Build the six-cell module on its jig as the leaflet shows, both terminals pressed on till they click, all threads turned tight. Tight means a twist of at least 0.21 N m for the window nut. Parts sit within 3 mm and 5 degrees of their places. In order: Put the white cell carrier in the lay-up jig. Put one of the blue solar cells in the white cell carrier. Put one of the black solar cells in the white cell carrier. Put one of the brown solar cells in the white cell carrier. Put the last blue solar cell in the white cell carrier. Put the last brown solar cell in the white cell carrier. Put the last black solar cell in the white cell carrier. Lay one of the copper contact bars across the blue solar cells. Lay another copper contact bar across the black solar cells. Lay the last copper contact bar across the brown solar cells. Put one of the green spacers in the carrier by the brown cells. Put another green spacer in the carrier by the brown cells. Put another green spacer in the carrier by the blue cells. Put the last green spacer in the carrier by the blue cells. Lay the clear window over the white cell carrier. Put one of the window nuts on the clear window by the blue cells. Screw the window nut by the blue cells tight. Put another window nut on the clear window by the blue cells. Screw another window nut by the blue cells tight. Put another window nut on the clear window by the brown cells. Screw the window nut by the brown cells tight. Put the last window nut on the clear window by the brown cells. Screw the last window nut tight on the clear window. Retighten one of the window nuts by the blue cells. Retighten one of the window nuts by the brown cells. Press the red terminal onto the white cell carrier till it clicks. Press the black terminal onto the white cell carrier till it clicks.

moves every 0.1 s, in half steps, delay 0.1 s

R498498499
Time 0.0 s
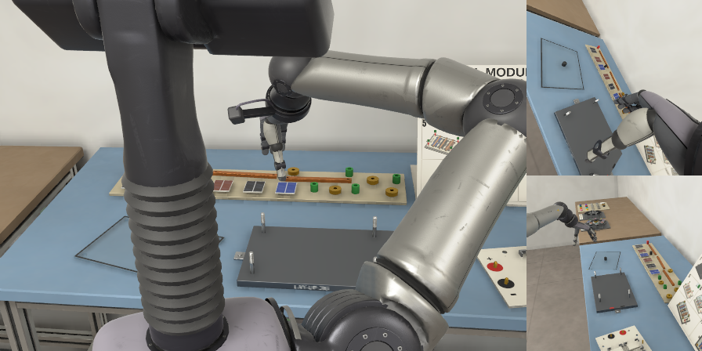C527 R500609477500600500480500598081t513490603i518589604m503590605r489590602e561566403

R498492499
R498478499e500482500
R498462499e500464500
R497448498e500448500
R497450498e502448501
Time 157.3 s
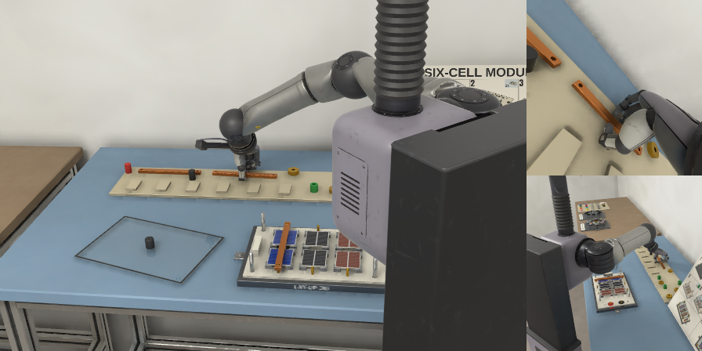C527 R482673590500600501523499597008t515525590i515555592m505537562r491533556e540596539

Rt500497500i501495500
Ri500496500
Ri500496500
Ri500496500
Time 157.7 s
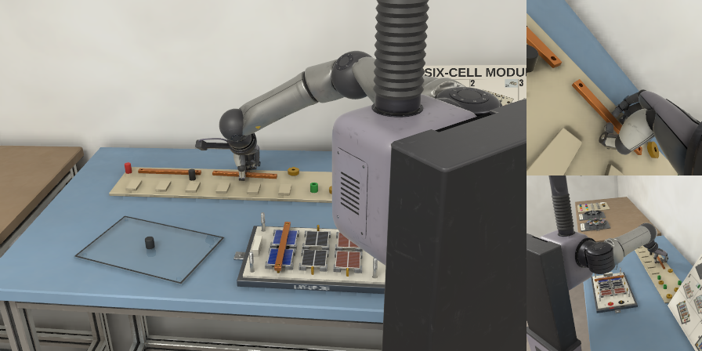C527 R482673590500600501523499597007t515524590i515549591m505537562r491533556e540596539

Ri501496501
Ri500500501
Rt500503499i500498499m500500499r500500499
Rt500505499i500497498m500500497r500500497
hold
Rt500504499i500496499m500500497r500500497
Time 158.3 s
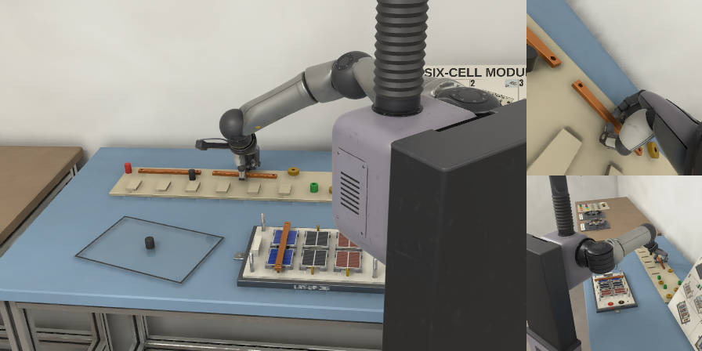C527 R482673590500600501523499597004t515526590i516548591m505537560r491533553e540596539

Ri501496499m500500497r500500498
Ri501495499r500500498
Rt501504499m500500497r500500498
Rr500500498
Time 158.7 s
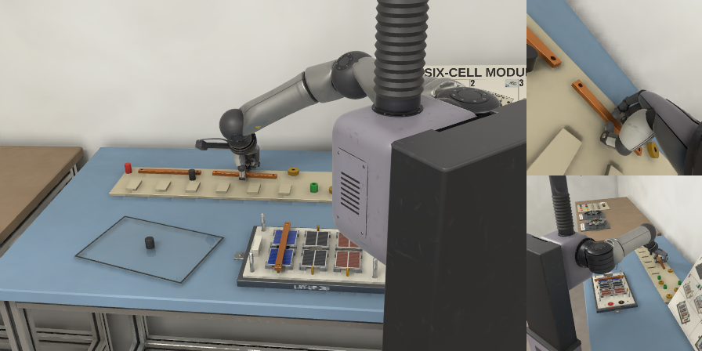C527 R482673590500600501523499597003t515526590i516547591m505537556r491533551e540596539

Rm500500498r500501498
Rm500500498r500501498
hold
R498498496
R499492494t500504498i501495498m500501499r500501499
R499478494
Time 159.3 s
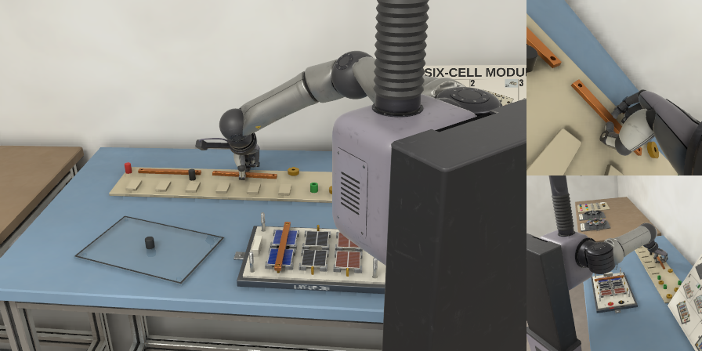C527 R482673590500600501523499597003t515526590i516547592m505537554r491535548e540596539

R498462496
R501436496
R504410491500502500500
R511392474500512500500
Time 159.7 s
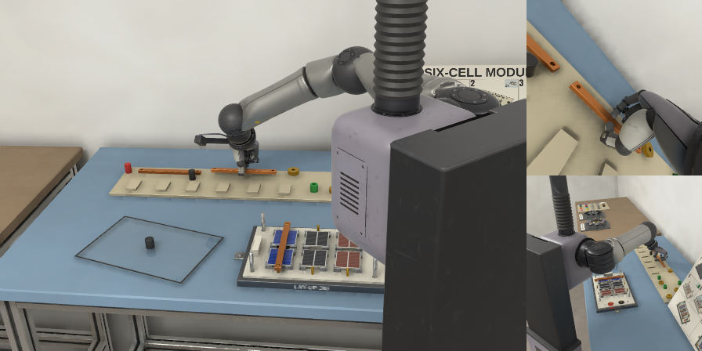C527 R482667590500600500523500597004t515526590i516547592m505538553r491535547e541591540

R522386447500526500500
R533402413500540500500
R545430385500552500500
R553460367498562499500
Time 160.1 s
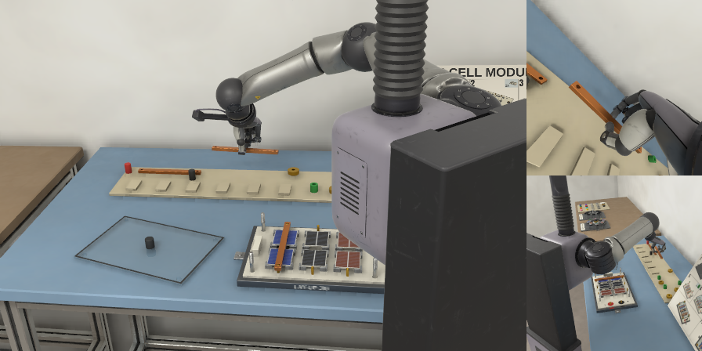C527 R485651581499600500536500593003t515526590i516547592m505538553r491535547e546578539

R558482360498568499500
R559492356499570497500
R559496356499570497500
R560498354499570497500
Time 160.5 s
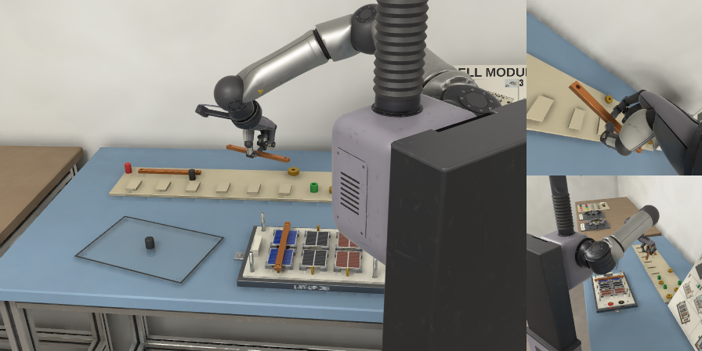C527 R493648560499600500566500576003t515526590i516547592m505538553r491535547e547573538

R560498354499570497500
R560498354499570497500
R560498354498570499500
R560498354498570499500
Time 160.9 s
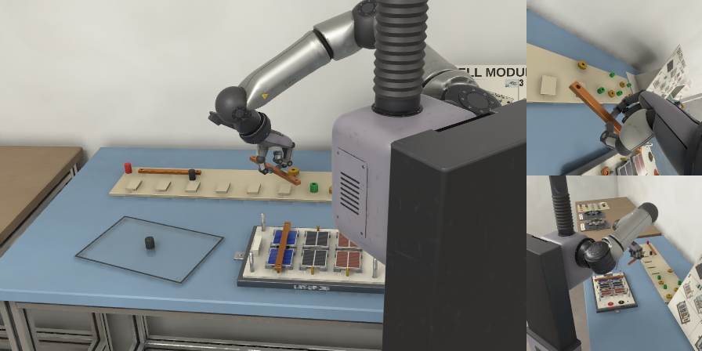C527 R504648535499600501590500543003t515526590i516547592m505538553r491535547e547571537

R560500354498570499500
R560504354498570499500
R559512356498570499500
R552534373498562499500
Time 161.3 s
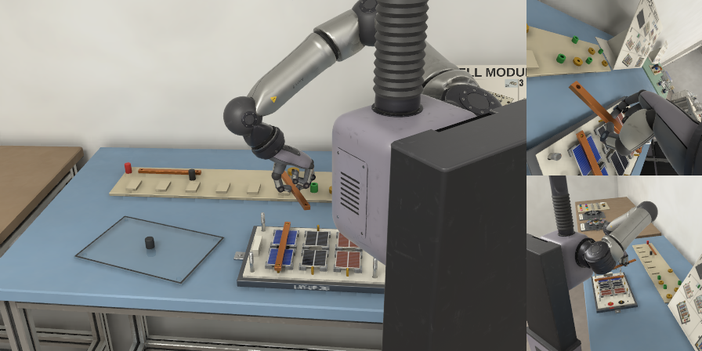C527 R512648513499600501600501507003t515526590i516547592m505538553r491535547e547570536

R540564404499548497500
R526582438498532499500
R514582466
R504562483
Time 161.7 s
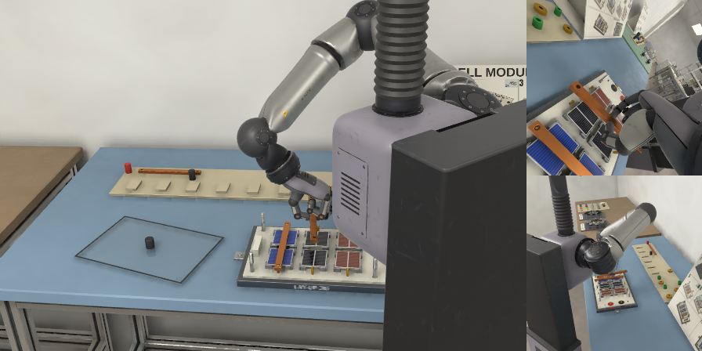C527 R517657502500600501599500487003t515526590i516547592m505538553r491535547e543575537

R502536494t501504499i500495497r500501499
R499516497
hold
hold
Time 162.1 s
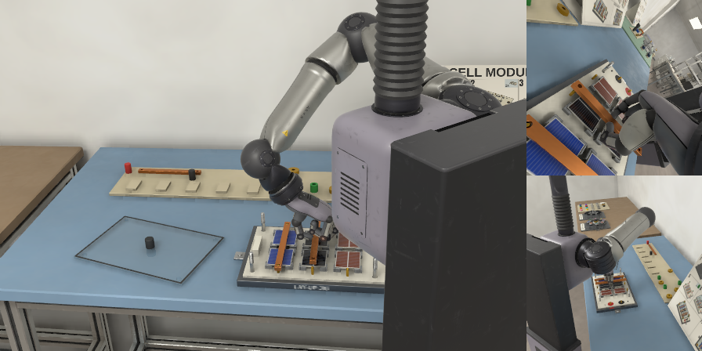C527 R518664500500600500599500485004t515526590i515547592m505538553r491536547e541578537

hold
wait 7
R501502498503498499500
R500504500506496499500
hold
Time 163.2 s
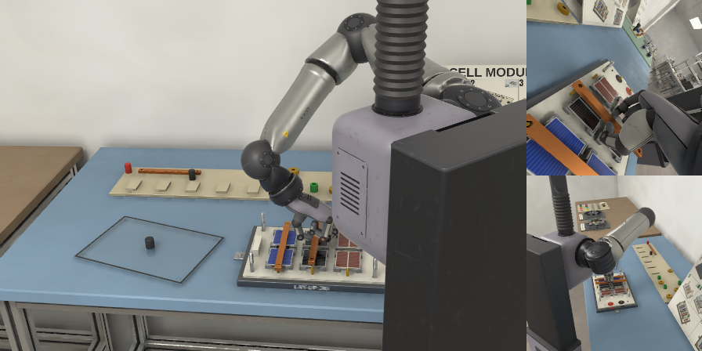C527 R518664500500600501599500486004t515526591i515547592m505538553r491536547e541578537

R498504499
hold
R499504497
R499504497
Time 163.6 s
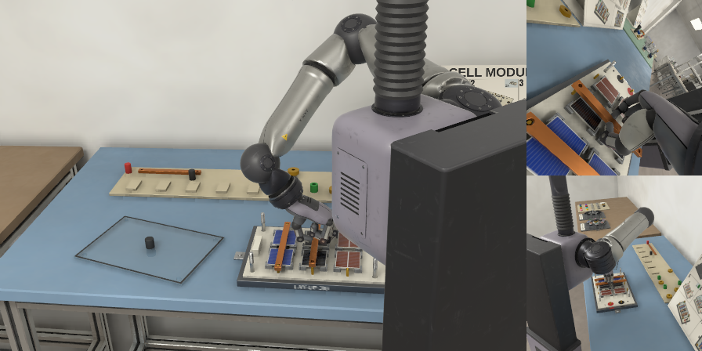C527 R518665501500600502599500487004t515526591i515547592m505538553r491536547e540578536

R499506497
R501506498
R501506498
R501504498
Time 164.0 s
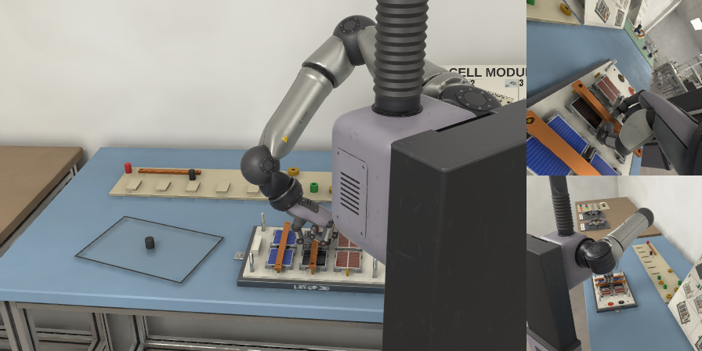C527 R518666500500600502599500487004t515526591i515547592m505538553r491536547e539579536

hold
hold
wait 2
R498504499
R499508497
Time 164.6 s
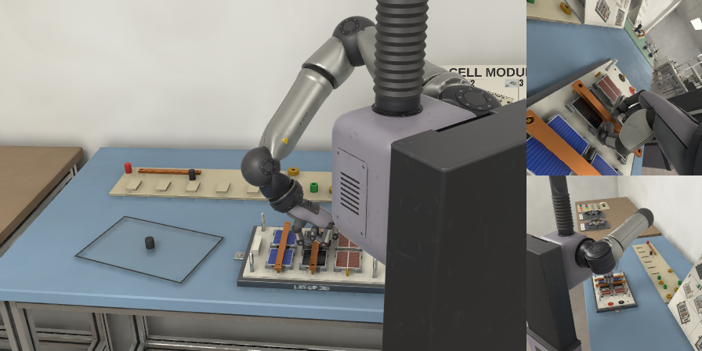C527 R518667500500600502599500487004t515526591i515547592m505538553r491536547e539579536

hold
hold
hold
Rt501503499i501496498
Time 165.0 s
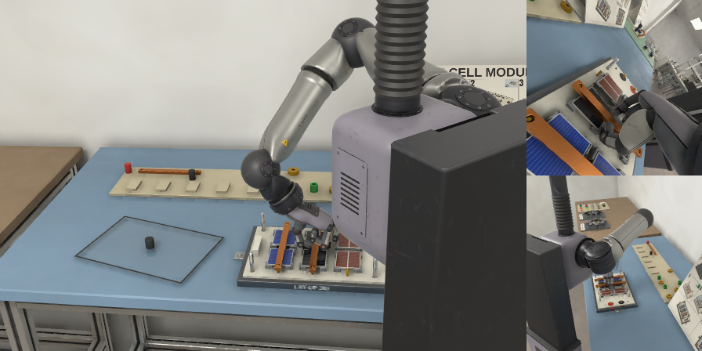C527 R518668500500600502599500487004t515526591i516547591m505538553r491536547e539579536

Rt500501499i500499499
Rt500499500i500501500
R500500500t500498500i500502500
Rt500496500i500503500
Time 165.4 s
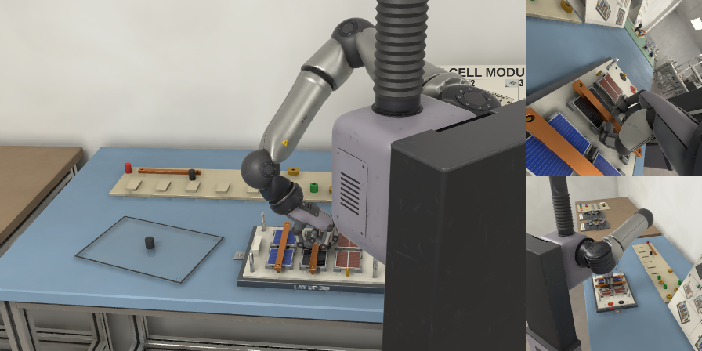C527 R518668500500600502599500487006t515525591i515548592m505538553r491536547e539580536

Rt499495501i499504500
Rt499496500i499508500m500499504r500499504
Rt499500500m500499506r500497505
Rm500499506r500498506
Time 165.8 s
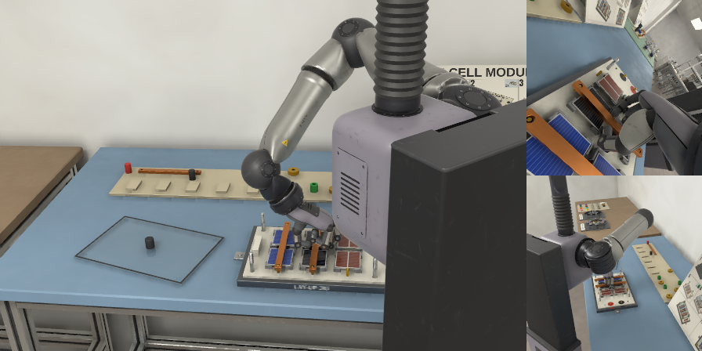C527 R518668500500600502599500487013t515520591i515555591m505537556r491535550e539580536

Rm500500505r500499505
hold
Rm500500502r500500502
hold
Rm500500501
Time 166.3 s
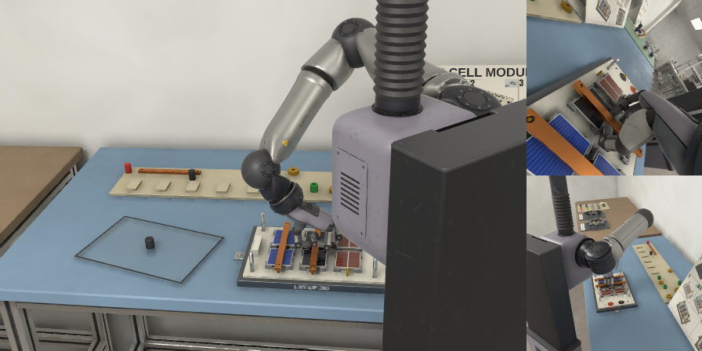C527 R518668500500600502599500487012t514522591i514557592m505536562r491534555e539580536

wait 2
R499480497
R499456497
R499424497
R501404498
R500404500
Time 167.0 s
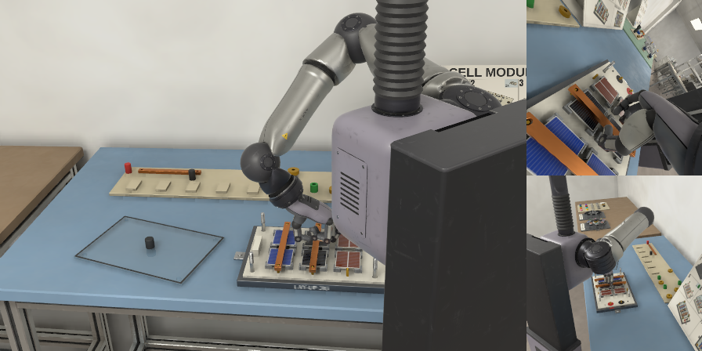C527 R518661500500600502599500487013t514522591i514557592m505536562r491534555e542574536

R501416498
R498446499
R499470497
hold
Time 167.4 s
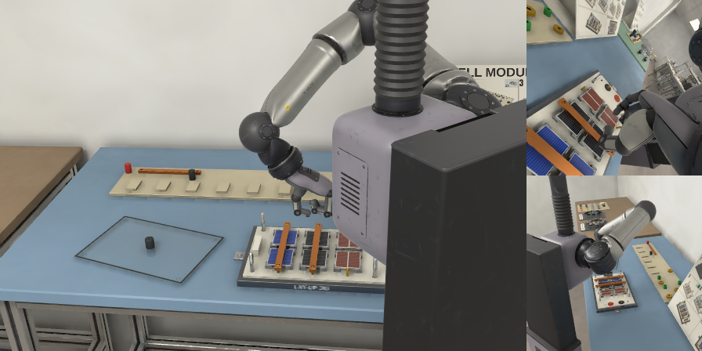C527 R518649500500600502599501487013t514522591i514557592m505536562r491534555e546568535

hold
hold
hold
B502503502
B507513507
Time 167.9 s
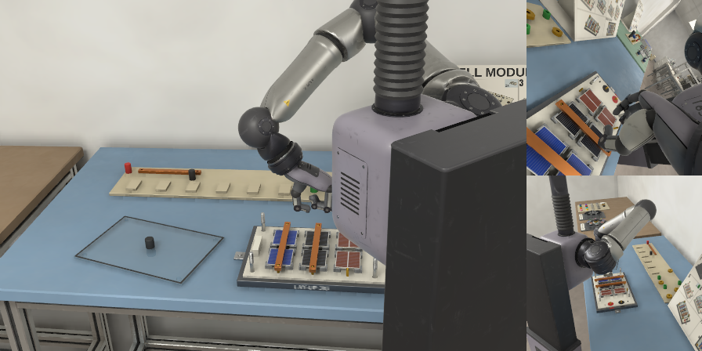C527 R518648500500600502599500487013t514522591i514557592m505536562r491534555e546568535

B513526515
B520539523
B524549529
R493500500 B527555532
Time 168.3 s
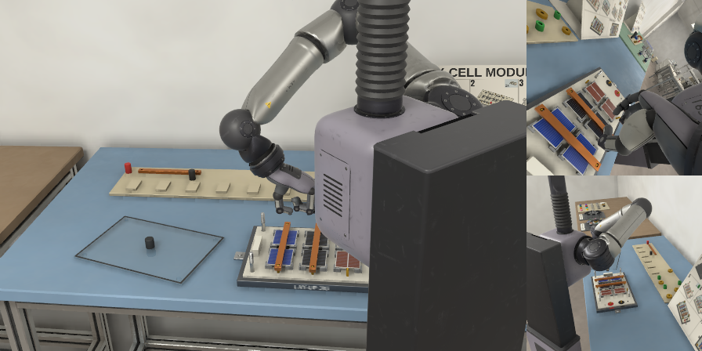C527 R499648497500600502600500493013t514522591i514557592m505536562r491534555e524568533

B527556532
B526552530
B522544526
B517533520
